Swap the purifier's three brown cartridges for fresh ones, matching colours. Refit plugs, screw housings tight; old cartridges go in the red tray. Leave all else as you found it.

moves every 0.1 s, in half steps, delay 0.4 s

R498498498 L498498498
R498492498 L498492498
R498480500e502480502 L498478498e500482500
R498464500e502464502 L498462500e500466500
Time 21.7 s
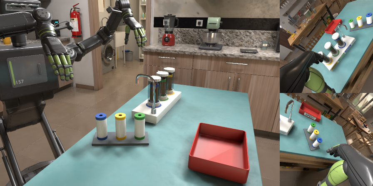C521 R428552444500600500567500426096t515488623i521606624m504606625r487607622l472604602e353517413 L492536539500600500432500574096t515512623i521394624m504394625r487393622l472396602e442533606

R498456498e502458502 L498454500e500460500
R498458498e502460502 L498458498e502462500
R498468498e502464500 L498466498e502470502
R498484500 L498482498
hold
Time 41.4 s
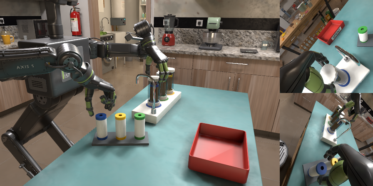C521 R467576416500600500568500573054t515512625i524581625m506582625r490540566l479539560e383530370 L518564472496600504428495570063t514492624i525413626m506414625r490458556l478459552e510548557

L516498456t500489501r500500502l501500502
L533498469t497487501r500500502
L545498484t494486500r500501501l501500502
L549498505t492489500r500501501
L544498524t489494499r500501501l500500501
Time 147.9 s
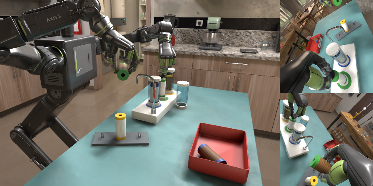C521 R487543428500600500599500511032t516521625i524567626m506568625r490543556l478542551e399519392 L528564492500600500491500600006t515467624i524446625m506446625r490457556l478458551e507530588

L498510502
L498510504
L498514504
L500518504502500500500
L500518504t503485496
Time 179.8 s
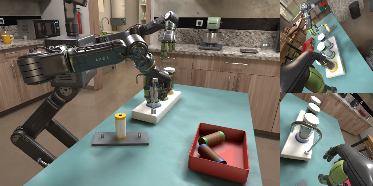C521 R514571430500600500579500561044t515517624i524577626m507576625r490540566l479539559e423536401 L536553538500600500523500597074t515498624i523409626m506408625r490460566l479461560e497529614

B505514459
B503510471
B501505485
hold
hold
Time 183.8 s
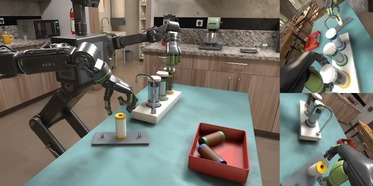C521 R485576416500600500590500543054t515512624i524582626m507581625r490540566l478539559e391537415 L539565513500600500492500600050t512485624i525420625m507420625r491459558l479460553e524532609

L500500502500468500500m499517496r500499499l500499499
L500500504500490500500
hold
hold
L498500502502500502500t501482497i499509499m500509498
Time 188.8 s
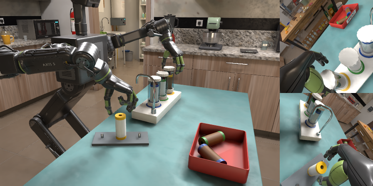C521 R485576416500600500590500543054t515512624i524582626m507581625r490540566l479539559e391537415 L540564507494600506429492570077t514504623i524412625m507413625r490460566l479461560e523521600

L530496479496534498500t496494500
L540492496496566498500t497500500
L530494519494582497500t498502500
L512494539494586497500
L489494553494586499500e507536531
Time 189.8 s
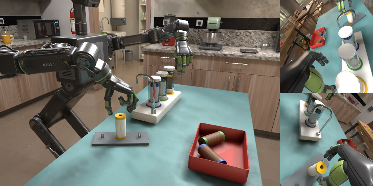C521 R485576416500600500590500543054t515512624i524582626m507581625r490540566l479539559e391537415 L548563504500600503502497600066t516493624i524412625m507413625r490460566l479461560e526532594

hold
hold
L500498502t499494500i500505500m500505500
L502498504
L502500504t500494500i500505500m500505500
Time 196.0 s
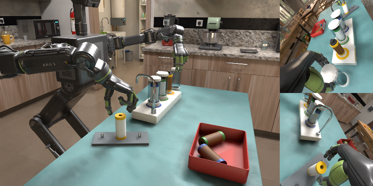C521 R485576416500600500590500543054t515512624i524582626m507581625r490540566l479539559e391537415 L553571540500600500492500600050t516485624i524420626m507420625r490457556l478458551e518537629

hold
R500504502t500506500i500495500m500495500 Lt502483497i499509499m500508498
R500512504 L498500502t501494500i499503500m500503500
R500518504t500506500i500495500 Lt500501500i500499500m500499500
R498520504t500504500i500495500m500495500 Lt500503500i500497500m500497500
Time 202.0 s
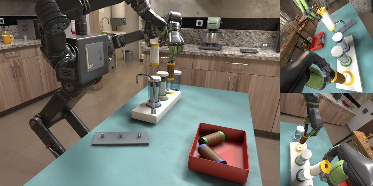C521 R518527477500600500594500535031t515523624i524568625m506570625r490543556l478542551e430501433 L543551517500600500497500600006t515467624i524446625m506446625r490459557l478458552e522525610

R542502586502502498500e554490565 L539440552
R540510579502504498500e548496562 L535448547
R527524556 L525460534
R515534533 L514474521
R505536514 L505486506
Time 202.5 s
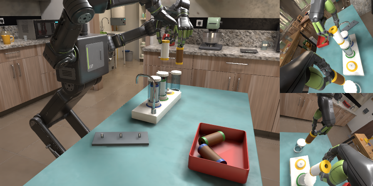C521 R532527503499600500594501533031t515523624i524568625m506570625r490543556l478542551e447494450 L556534533499600500497500600006t515467624i524446626m506446625r490458556l478458551e520520613

R498532504t500512498m501494498
R496518500 L496496498500500498500
hold
hold
hold
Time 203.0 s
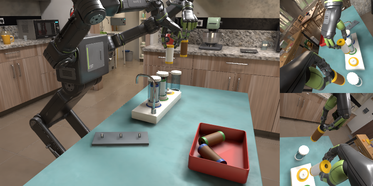C521 R538535515500600500595500532031t515523624i524568625m506570625r490543556l478542551e455495459 L561526540499600500497500600006t515467624i524446626m506446625r490458556l478458551e519516611

hold
Li498508497m500505498r500499500
R495498494 L496498496
R495498492t502513497 L495498494
hold
hold
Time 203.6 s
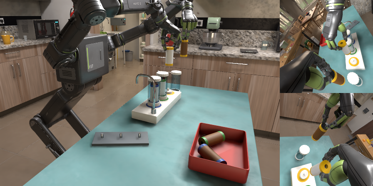C521 R538537515500600500595500532031t514523624i524568625m507570625r490543556l478542551e456496459 L561526540500600500497500600006t515467624i524446626m506446625r490458556l478458551e519516611

hold
R496512502
R498528502
R498544502e506506499
R498558502
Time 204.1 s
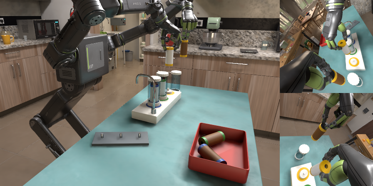C521 R538537514500600500595500532031t514523624i524568625m507570625r490543556l478542551e455496458 L561526539500600500497500600006t515467624i524446626m506446625r490457556l478458551e519516611

R496566502
R496568498
R496566498
R498560498t503513497i499493499m499494498e512514501
R496546500
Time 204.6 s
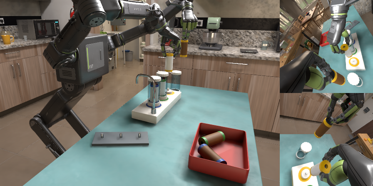C521 R538547515500600500595500532031t514523624i524568625m507570625r490543556l478542551e456497457 L561526540500600500497500600006t515467624i524446626m506446625r490457556l478458551e519516611

R496530500
R496514498
hold
hold
hold
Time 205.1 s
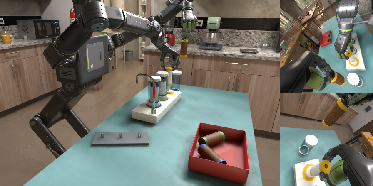C521 R538564515500600500595500532031t515523624i524568626m506570625r490543556l478542551e459502456 L561527540500600500497500600006t515467624i524446626m506446625r490457556l478458551e519516611

R498498500 Lt502488497i498509496
hold
R498498502t500513497i499492498
R500498504
hold
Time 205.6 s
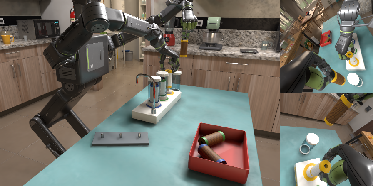C521 R538566515500600500595500532031t516523624i524568626m506570625r490543556l478542551e459502456 L561526540500600500497500600006t515467624i524446626m506446625r490457556l478458551e519516611

R498498500
R496502500
R496504500
R498506498
R498508498
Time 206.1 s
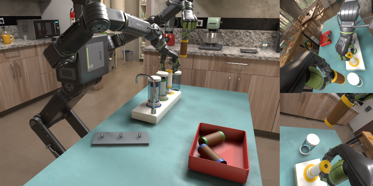C521 R538567516500600500595500532031t515523624i524568626m506570625r490543556l478542551e460502456 L561527540500600500497500600006t515468624i524447625m506446625r490457556l478458551e519516611

R496508498
R496508498
R498508498
R498508498
R496508500
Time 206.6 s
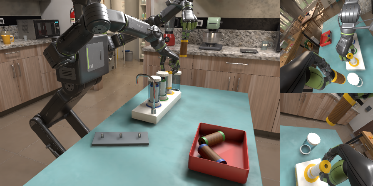C521 R538569516500600500595500532031t515523624i524568626m506570625r490543556l478542551e461503456 L561527540500600500497500600006t515468624i524447625m506446625r490457556l478458551e519516611

R496506500
hold
hold
Rt501506499i500496499m500497499
Rt501500500i500500501m500499500
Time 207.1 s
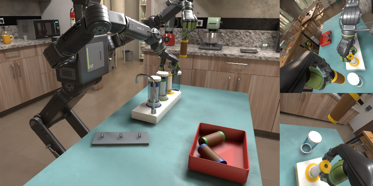C521 R538572516500600500595500532031t515523624i524568626m506570625r490543556l478542551e461504456 L561527540500600500497500600006t515468624i524447625m506446625r490457556l478458551e519516611

Rt500498500i500502500m500502500 Lt502487496m500504499
R498496498t500496500i500504500m500505500
R498482498t500490500i500513499m500511500r500499502l500499501
R498462498t500487500i500516499m500514500r501496504l501498505
R500438496508504497500t500490500r500499505l500499504e485484495
R504424496518510494500i500505500m500505500r500499503l501498504e479484486
R507424493529516493500r500501505l501499504e475494474 L496498496494500501500
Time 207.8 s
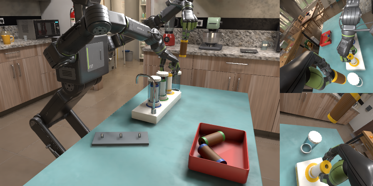C521 R538571516500600500595500532038t515520624i524571626m506573625r490543556l478542551e461504456 L561527540500600500497500600006t515468624i524447625m506446626r490457556l478458551e519516611

R509432489539520490500l501499504e475502466 L497500492486500499500
R511436489541520490500e474506464 L501502490476500498500
R513438491541520490500r500500502e479506468 L501502488468500499500
R517446490543520490500e483508473 L501504488462500500500
R523454490543520490500r500499501 L503504486460500498500
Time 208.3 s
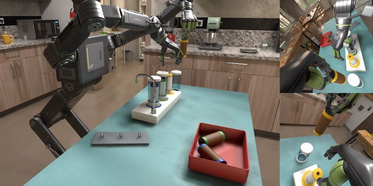C521 R540554515505598517597491522062t515508624i524585625m506585625r490541563l479539557e457501453 L561527539500600497497503600006t515468624i524447625m506446626r490457556l478458551e519517611

R529462487541520488500r500499501 L503506486460498498500
R535468487541520488500 L500506484460500500500
R537476488539520490500 L500508484462500500500e495546529
R539482488535518491500e506486518 L503506486464500499500
R529488491527514493500e508484519 L501502490474500499500
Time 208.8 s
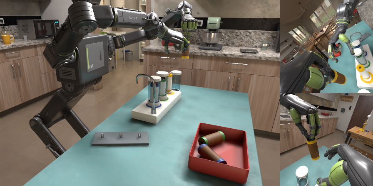C521 R547539514520583552597478497063t515508624i524585625m506585625r490541565l479539559e451502445 L562528534501593464498536593006t515468624i524447625m506446626r490457556l478458551e520527621

R518490494518510494500e507492511 L499500494482500498500
R506496497510504497500e505500506
R500496498504502500500 L496498496498500500500
hold
Lm500505497
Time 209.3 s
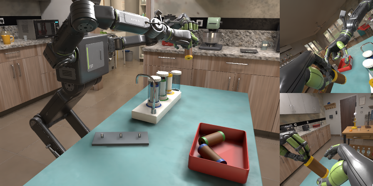C521 R557533512536561570593475474063t515508624i524585625m506585625r490540566l479539559e451501447 L563530530502578438498563578006t515468624i524447625m506446626r490457556l478458551e519539628

hold
hold
hold
R494500501
hold
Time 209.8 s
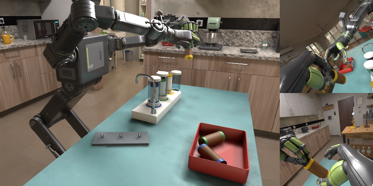C521 R558533512537559571593475472063t515508624i524585625m506585625r490540566l479539559e451501447 L563530529502577436498564576006t515468624i524447625m506446625r490457556l478458551e519540629

R496498500
hold
hold
R501504506502500500500t500505500i500495500m500495501 Lt502485495
R503510514504500500500 Lt503484495i497509496
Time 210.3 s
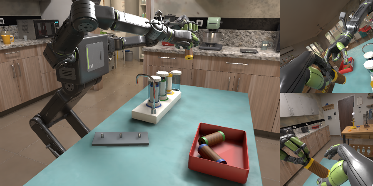C521 R558533512537559571593475472063t515508624i524585625m506585625r490540566l479539559e451501447 L563530529502577436498564577006t515468624i524447625m506446625r490457556l478458551e519540629

R508516523504500500500t500505500i500495500m500495500 Lm500506497
R513520527506500499500t500504500i500495500m500495500
R513520527t500504500i500495500m500495500
R510516523t500504500i500495500m500495500
R506510518502500498500t500504500i500495500m500495500
R501506512t500504500i500495500m500495500
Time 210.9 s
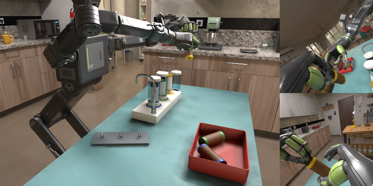C521 R560536516537558573593476472052t515513624i524580625m506580625r490540566l479539559e455505447 L563530529502577436498564577006t516467624i523446625m507446625r490457556l478458551e519540629

R498502504t500504500i500495500m500495500
Rt500504500i500495500m500495500
Rt500504500i500494500m500495500
Rt500501500i500499500m500499500 Lt501484495m499505497
Rt501507499i499497499m500497499r500500499
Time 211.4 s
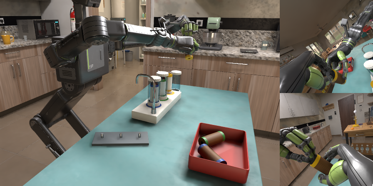C521 R563540521537556574593476472038t515519624i524572626m506572625r490540566l479539559e461513447 L563530530502577436498564577006t516467624i523446625m507446625r490457556l478458551e519540629

Rt501513497i499494498m500495497r500500497l500501498
Rt501516497i499492498m500493497l501500497
Rt501515497r500500497l501501497
Rt501516497i499491498m500492498r500500497l501501498 L496494502
Rt501515497r500500497l500500498 L496490504
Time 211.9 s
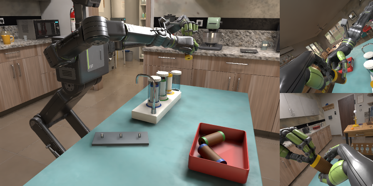C521 R563540521537556574593476472034t515521624i524569626m506569626r490540566l479539559e461513447 L563530530502577436498564577006t516467624i523446625m507446625r490457556l478458551e519540629

Rr500500497l500500498 L497484508
L497478512
R498502496t499516497r500501497l500501498 L496474517
L496476517
L495482511t500485495m499506497
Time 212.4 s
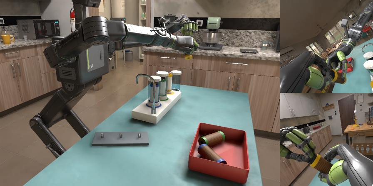C521 R563539522537556574593475472032t516522624i524569625m507568625r491540561l479540555e461513447 L563529530502577436498564577006t516467624i523446625m507446625r490457556l478458551e518540629

Rr499501498l500501498 L497488506
hold
Li499509497
Rt502516496r500502499 L496498498t502485495
hold
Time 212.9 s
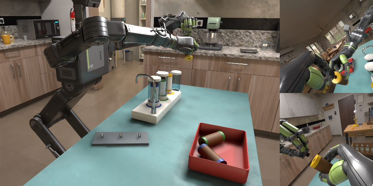C521 R563540521537556574593476472031t514522624i524568625m507568625r491541558l479541552e461514447 L563524534502576436498564576006t515467624i523446625m506446625r490457556l478458551e518538630

hold
hold
R487494485
R473490470 L496498498
R455486450498500502500e453464474 L487504489506500499500
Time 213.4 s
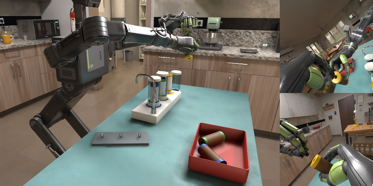C521 R563540521537556574593476472031t514522624i524568625m507568625r490543556l478541551e461514447 L563524534502577436498564577006t515467624i524446626m506446625r490457556l478458551e518538630

R444486439492498503500 L478512482514500501500
R444490443488496505500 L474516476520500500500
R451496452485498508500e447432509 L471520475522500500500
R458498460482498506500e458478486 L471522475522500502500
R449506455477496510500 L467528467528500501500i497510496
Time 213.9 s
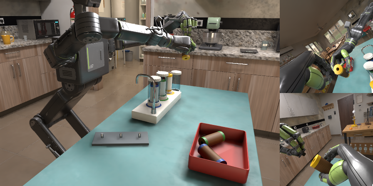C521 R556538514537557573593476472031t514522624i524568625m507568625r490543556l478541551e455510443 L562525533502579438498562579006t515467624i524446626m506446625r490457556l478458551e518538630

R434508444469494513500 L453540452538500500500
R425506433465492515500 L444546445542500500500
R423504431465492515500 L443552447542500502500
R423504433467494513500e441506472 L449554455538500502500e509466447
R425502435469494513500e439502476 L458554462534500501500
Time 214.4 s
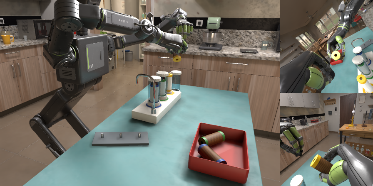C521 R543539500530572563595478478031t514522624i524568625m507568625r490543556l478541551e440500438 L554533526501591458497542591006t515467624i524446626m506446625r490457556l478458551e519533626

R427502433469494513500e442508477 L467546471526500500500
R429502430471494511500e442512479 L478534480518500500500
R429502430473496511500t503516496m499492497e442516481 L487520489
R427500431475496510500e442518481 L494506497502500500500
R427500433475496510500e442522483
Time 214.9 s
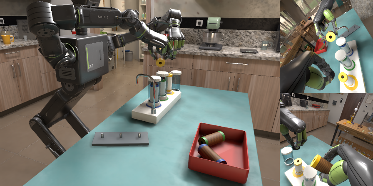C521 R522541480517591539598486490031t514522624i524568625m507568625r490543556l478541551e423504428 L541548515500600494497506600006t515467624i523446626m506446625r490457556l478458551e522524612

R429500432477496510500e444524485
R431502432477496510500e452534484
R436500436479496510500e458540484 L500496502500500500500
R446500445483498508500
R462498461486500505500
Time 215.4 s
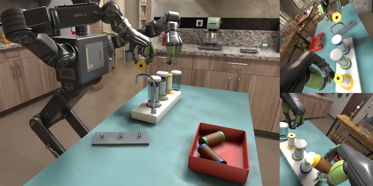C521 R502543460507598516600493497031t516522624i523568625m506568625r490543556l478541551e406509423 L539552512500600500497500600006t515467624i523446626m506446625r490457556l478458551e522523608

R478498480490500503500 L498498504
R491498495t500516497m500493498
hold
hold
hold
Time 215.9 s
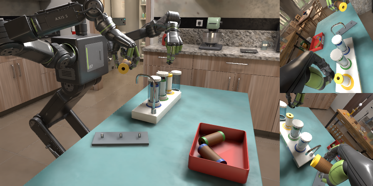C521 R487544445501600501600499499031t516522624i523568625m506568625r490543556l478541551e395518419 L539552512500600500497500600006t515467624i523446626m506446625r490457556l478458551e522523608

hold
hold
R500496504 L499498506
R502494504
hold
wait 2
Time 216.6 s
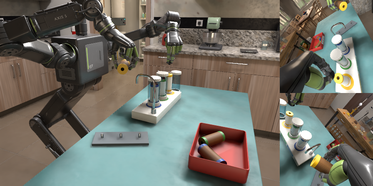C521 R487544444500600500600500499031t515522624i523568625m506568625r490543556l478541551e394518419 L539552513500600500497500600006t515467624i523446626m506446625r490457556l478458551e522523608

L500510502
L500522500
R498498504 L500536500
L498542502
L498536502
L498526502
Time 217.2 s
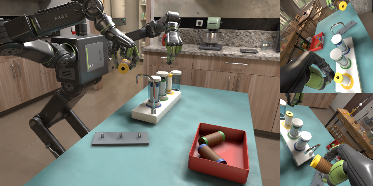C521 R487543444500600500600500499031t515522624i523568625m506568625r490543556l478541551e395518419 L539553513500600500497500600006t515467624i523446626m506446625r490457556l478458551e522523608

L498512502
hold
hold
hold
L500500504
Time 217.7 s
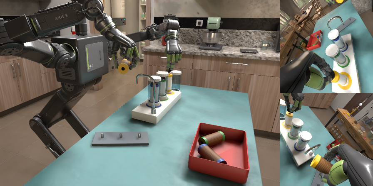C521 R487543444500600500600500499031t515522624i523568625m506568625r490543556l478541551e395518419 L539563512500600500497500600006t515467624i523446626m506446625r490457556l478458551e523528609

L500502504
L498506502
L498508502
L498508502
L498508502
L498510502
L498510502
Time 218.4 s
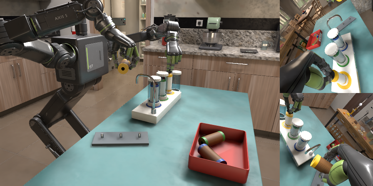C521 R487543444500600500600500499031t515522624i523568625m506568625r490543556l478541551e395518419 L539564513500600500497500600006t515467624i523446626m506446625r490457556l478458551e523529610

L498512502
L498516502
L500518504e500502502
L500520504
L500498502
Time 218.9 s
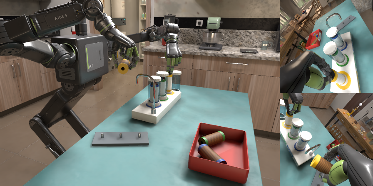C521 R487543444500600500600500499031t515522624i523568625m506568625r490543556l478541551e395518419 L539567512500600500497500600006t514467624i523446626m506446625r490457556l478458551e524530610

Li499508497m500507497
hold
hold
hold
hold
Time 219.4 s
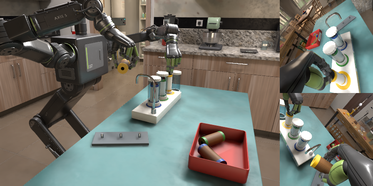C521 R487543445500600500600500499031t515522624i523568625m506568625r490543556l478541551e395518419 L539567513500600500497500600006t514467624i523446625m506446625r490457556l478458551e524530610

L498500504
L498502504
L498506502
L498508502
L498512502
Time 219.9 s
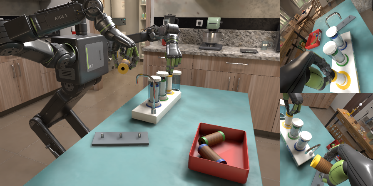C521 R487543444500600500600500499031t515522624i523568625m506568625r490543556l478541551e395518419 L539567512500600500497500600006t515467624i524447625m506446625r490457556l478458551e524530610

L498514502
L498518502
L498520502
L500498502500500500500
hold
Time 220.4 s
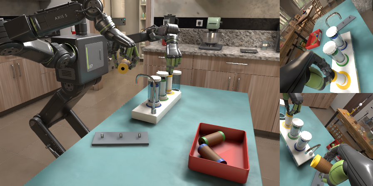C521 R487543445500600500600500499031t515522624i523568625m506568625r490543556l478541551e395518419 L539567512500600499497501600006t515467624i524447625m506446625r490457556l478458551e524530610

L500500500500500500500
hold
hold
hold
L498498504t502485496i498507497
Lt501493499i499503499m500503499
